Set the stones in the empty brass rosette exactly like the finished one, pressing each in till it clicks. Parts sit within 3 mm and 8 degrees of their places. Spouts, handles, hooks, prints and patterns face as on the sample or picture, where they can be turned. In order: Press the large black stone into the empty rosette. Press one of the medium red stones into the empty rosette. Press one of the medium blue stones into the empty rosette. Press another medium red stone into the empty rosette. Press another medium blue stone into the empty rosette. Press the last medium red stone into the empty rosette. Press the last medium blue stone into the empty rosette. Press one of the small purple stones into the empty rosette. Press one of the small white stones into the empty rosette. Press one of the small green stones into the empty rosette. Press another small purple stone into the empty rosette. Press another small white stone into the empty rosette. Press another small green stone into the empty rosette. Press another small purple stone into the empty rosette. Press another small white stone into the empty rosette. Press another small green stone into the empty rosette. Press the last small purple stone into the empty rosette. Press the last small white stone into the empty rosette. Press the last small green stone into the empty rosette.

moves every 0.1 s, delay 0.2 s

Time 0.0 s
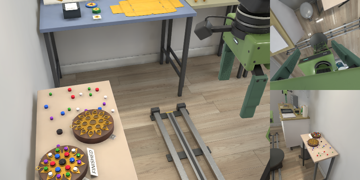C539 R547592359500600500488500599104e620440367

hold
B500500496
B500499486
B500497473
B500496459
B500495447
B500495438
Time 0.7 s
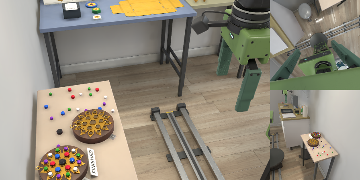C539 R547592365500600500493500600104e620440368

B501494431
B501494426
B501494424
B502494426
B502494430
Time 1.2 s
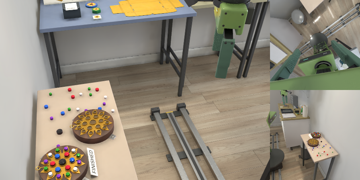C539 R547593393500600500518500598104e619440377

B502495436
B502496444
B501497455
B501498467
B501499481
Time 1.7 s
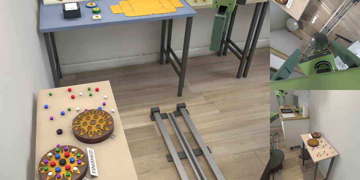C539 R553592418500600500541500591104e620440386

hold
hold
hold
hold
hold
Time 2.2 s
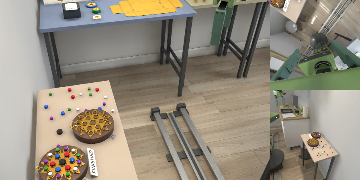C539 R555592423500600500545500589104e620440389

hold
R500503500e500503500
R500509500e500509500
R500516500e500517500
R500522500e498521501
R500527500e494522503
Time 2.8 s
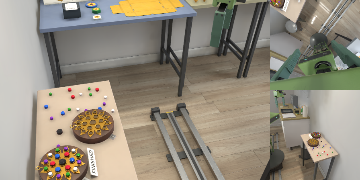C539 R555594423500600500545500589104e620442389

R500525500e496521502
R500521500e500521500
R500519500e502521499
R500521500e501521500
R499522500e500521500
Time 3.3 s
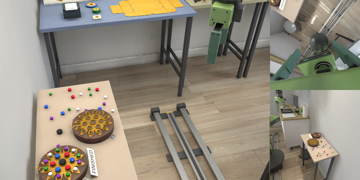C539 R555607423501600500545500589104e619453390

R500520500e501521500
R500520500e501521500
R500520500e501521499
R500516500e506521497
R500508500e507514497
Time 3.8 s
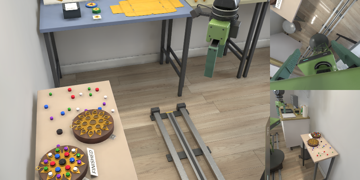C539 R555618423500600500545500589104e619464389

hold
hold
hold
hold
R499501500500500500460
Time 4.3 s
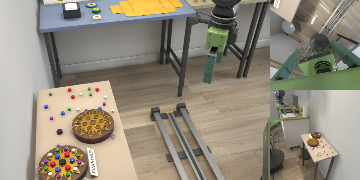C539 R555622423500600500545500589104e621470388

R494503501500498500460
R487506502500496500460
R477511504500494500460
R469515506500492500460
R460519507500492500471
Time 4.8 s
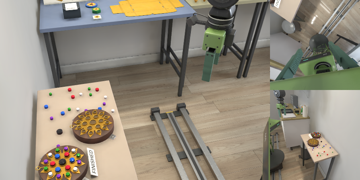C539 R553624423500600500543500590078e617470390

R455521508500492500500
R453522508500493500500
R453522508500493501500
R453522508500492501500
R453522508500492501500
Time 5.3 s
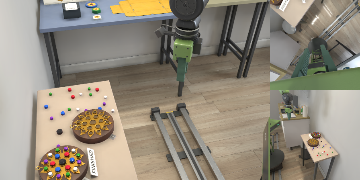C539 R532634427501600500530500596035e591475401

R453522508500492501500
R453521508500492501500
R453522508500492500500
R453522508500493500500
R453522508500493501500
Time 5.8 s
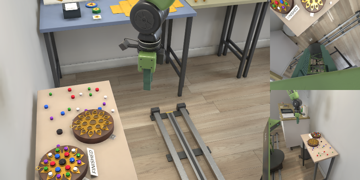C539 R506645431501600500515500599035e564484409

R453522508500492501500
R453522508500492501500
R453522508500492501500
R454522508500492501500
R454524508500493501500
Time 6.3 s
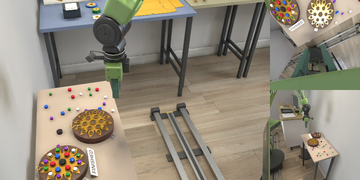C539 R481657436501600500501500600035e541497415

R456528507501493501500
R460531507501492500500
R470530505500492500500
R481527504500492501500
R491520502500494501500
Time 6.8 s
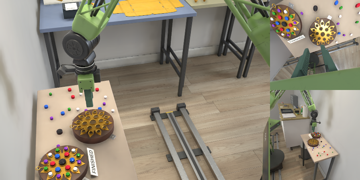C539 R457671440501600500487500599035e520513419

R496512500500495501500
R500506500
R501501500
hold
hold
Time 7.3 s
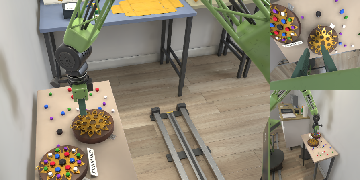C539 R452681441500600500476500597035e513521421

R495503501500503500500
R488507502500507500500
R479513503500511500500
R473517504500512500500
R466523505500513500500
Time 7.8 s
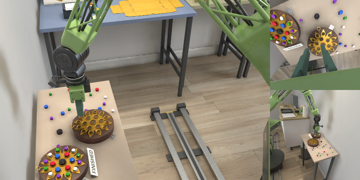C539 R448682441500600500483500599035e511523422

R462526505500513500500
R462530505500513500500
R467533505500513500500
R476533504500513501500
R486529502500513501500
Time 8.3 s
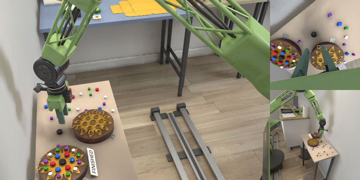C539 R430696444501600500507500600035e498538424

R494520501501512501500
R498512500501509500500
R500505499500505500500
hold
hold
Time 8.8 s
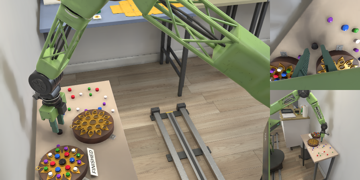C539 R425708445501600500527500596035e489550425

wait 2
R500505500
R500511500
R500514501
R500511500
R500507500
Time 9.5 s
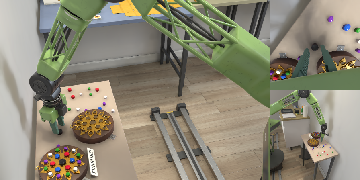C539 R425710445500600500528500596035e488552426

R500504500
hold
R500500500500500500465
hold
hold
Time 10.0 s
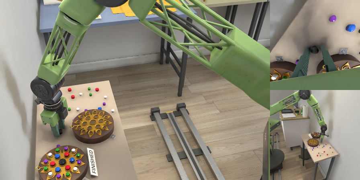C539 R425713445500600500528500596035e487555426

hold
hold
hold
R500499500
R500494500
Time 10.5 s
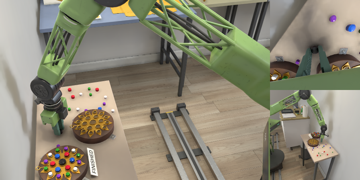C539 R425713445500600500528500596022e487554426

R501486500
R504476501
R510470502
R526474505
R542483508
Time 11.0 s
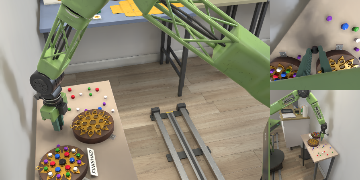C539 R426706445500600500528500596022e490550426

R550492510
R551497510
R544500508
R534501507
R522502504
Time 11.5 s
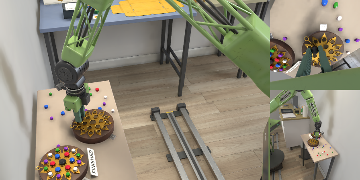C539 R449700449500600500528500596022e501536429

R513503503
hold
hold
hold
R500500500
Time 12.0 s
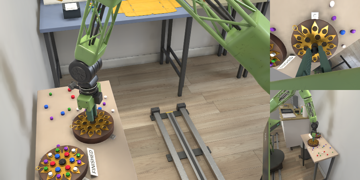C539 R457700451500600500528500596022e505533432

hold
R500504500
R500508500
R500510500
R500508500
R500507500
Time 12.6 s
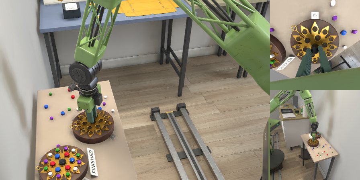C539 R457703451500600500528500596022e504534433

R500506500
R500506500
R500507500
R500507500
hold
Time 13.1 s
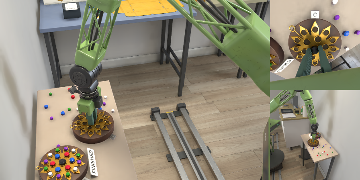C539 R457705451500600500528500596022e502537433

hold
R500504500
R500502500500500500510
R500501500500500500505
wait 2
R500499500
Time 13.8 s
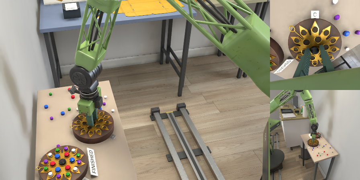C539 R457705451500600500528500596031e502537433

R500493500500499500500
R499486501500498500500
R496479507500497500500
R491477516500497500500
R483486528500497500500
